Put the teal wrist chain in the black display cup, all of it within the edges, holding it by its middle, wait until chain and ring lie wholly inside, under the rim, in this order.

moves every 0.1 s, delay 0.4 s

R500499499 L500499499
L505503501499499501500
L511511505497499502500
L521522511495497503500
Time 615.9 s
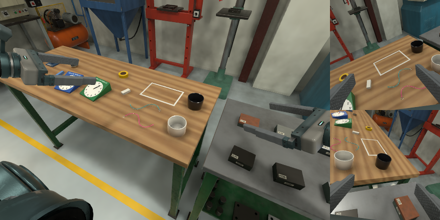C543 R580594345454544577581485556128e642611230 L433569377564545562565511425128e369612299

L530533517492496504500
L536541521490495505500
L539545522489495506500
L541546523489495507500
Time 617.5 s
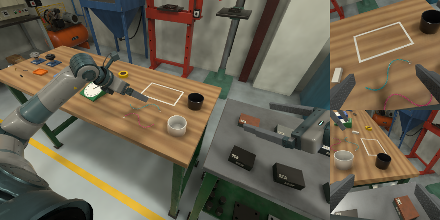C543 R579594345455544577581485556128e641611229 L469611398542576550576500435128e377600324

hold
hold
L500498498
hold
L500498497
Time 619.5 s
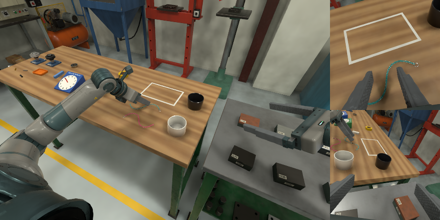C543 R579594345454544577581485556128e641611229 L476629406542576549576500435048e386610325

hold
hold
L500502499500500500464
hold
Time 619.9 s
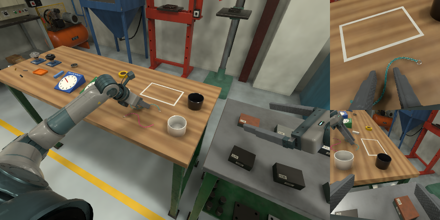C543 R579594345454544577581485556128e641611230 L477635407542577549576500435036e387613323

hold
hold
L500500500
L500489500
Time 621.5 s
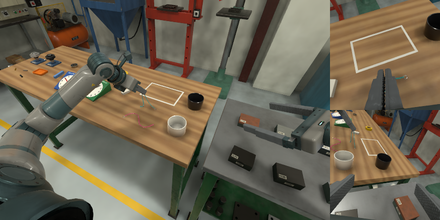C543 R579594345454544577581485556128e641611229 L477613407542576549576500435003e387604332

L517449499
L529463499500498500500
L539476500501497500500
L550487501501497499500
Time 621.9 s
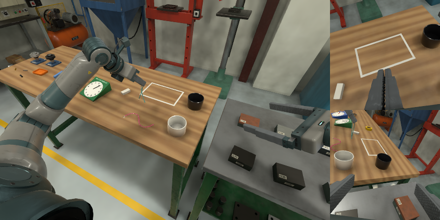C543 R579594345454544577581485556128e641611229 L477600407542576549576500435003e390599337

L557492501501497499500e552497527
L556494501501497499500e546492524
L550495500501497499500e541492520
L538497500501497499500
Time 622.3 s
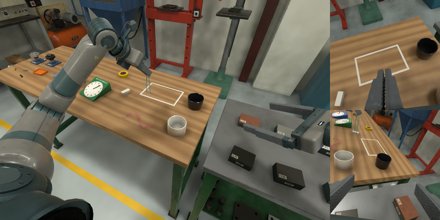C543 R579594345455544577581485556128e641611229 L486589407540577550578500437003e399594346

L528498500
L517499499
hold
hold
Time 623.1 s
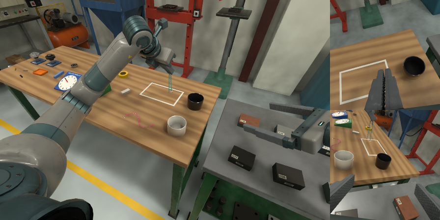C543 R579594345454544577581485556128e641611229 L509587407539576553581500441003e420592356

L526498500e518490509
L535498500e524487511
L545498501
L553498501
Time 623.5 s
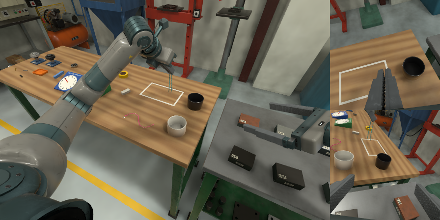C543 R579594345454544577581485556128e641611229 L510587408539576553581500441003e421592356

L555498501
L552500501
L544509500501500500500
L534520500
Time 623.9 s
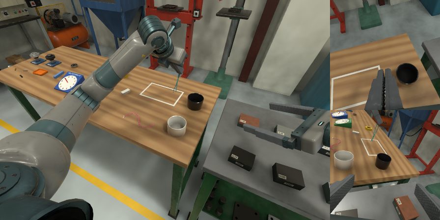C543 R579594345454544577581485556128e641611229 L521587408539576553581500441003e428589359

L522533499
L511543499
L504548499
L500551499
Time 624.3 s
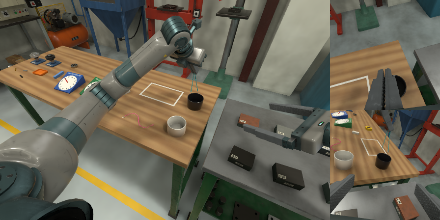C543 R579594345454544577581485556128e641611229 L537589409538576553581500441003e442588362

L499552499
L499550499
L499545499
L499539499
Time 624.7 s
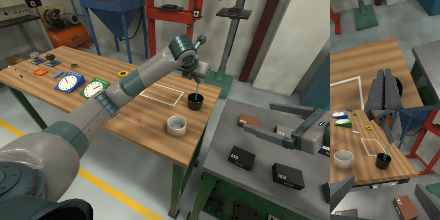C543 R579594345454544577581485556128e641611229 L541602409538576553581500441003e445594359

L499533499
L499528499
L499519499
hold
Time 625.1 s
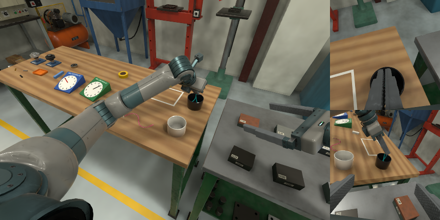C543 R579594345454544577581485556128e641611229 L541618409538575553581500441003e441603355

hold
hold
hold
L500499499500500500517
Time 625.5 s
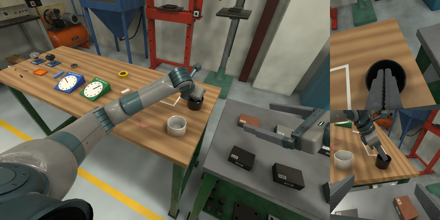C543 R579594345454544577581485556128e641611229 L541627409539575553581500441003e439608352

hold
hold
hold
L499498499
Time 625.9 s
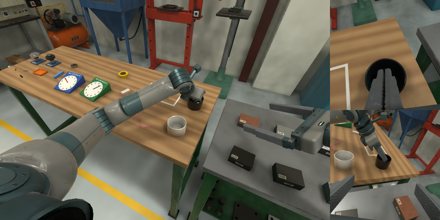C543 R579594345454544577581485556128e641611229 L541627409539575553581500441003e439608352

L498491497
L496480494
L493469489
L490461485
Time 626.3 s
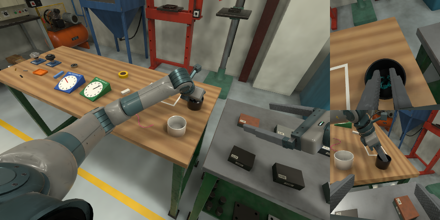C543 R579594345454544577581485556128e641611229 L541627408538576553581500441020e439608352

L486456480
L483453476
L481452473
L481453473e494477511
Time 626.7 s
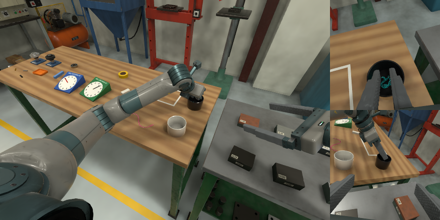C543 R579594345454544577581485556128e641611229 L540621407539575553581500441020e439606353

L483458476e491472513
L486467480e492473511
L491478486
hold
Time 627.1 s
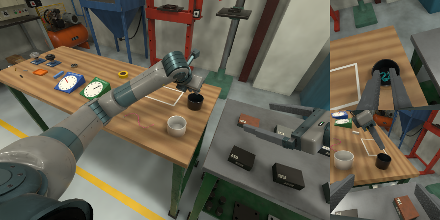C543 R579594345454544577581485557128e641611229 L535607399539575553581500441020e437601356

hold
hold
L499498499
hold
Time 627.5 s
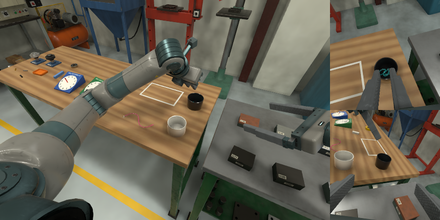C543 R579594345454544577581485556128e641611229 L531597394539575553581500441020e434593359

hold
L499499499
hold
hold
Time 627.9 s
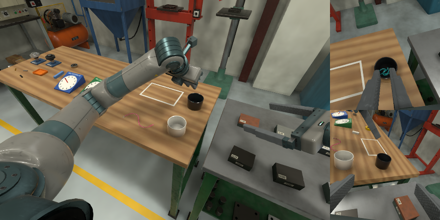C543 R579594345454544577581485556128e641611229 L531596393538575553581500441020e434592359

L499499499
hold
hold
hold
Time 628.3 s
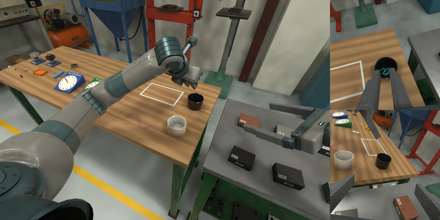C543 R579594345454544577581485556128e641611229 L531596393538576553581500441020e434592359

hold
hold
hold
hold
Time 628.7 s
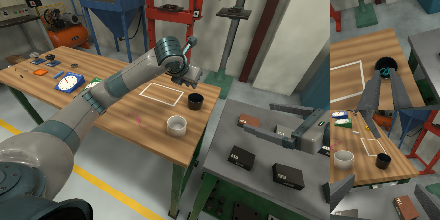C543 R579594345454544577581485556128e641611229 L531596393538576553581500441020e434592359

hold
hold
hold
hold
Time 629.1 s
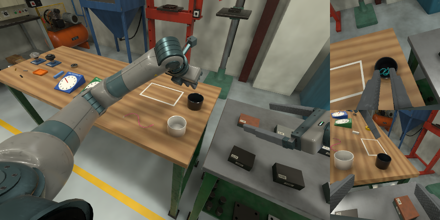C543 R579594345454544577581485556128e641611229 L530596393538576553581500441020e434592359

hold
hold
hold
hold
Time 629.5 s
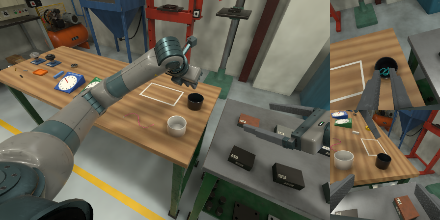C543 R579594345454544577581485556128e641611229 L530596393538576553581500441020e434592359

hold
hold
hold
hold
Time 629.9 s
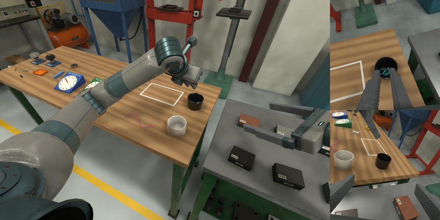C543 R579594345454544577581485556128e641611229 L530596393538576553581500441020e434592359

done
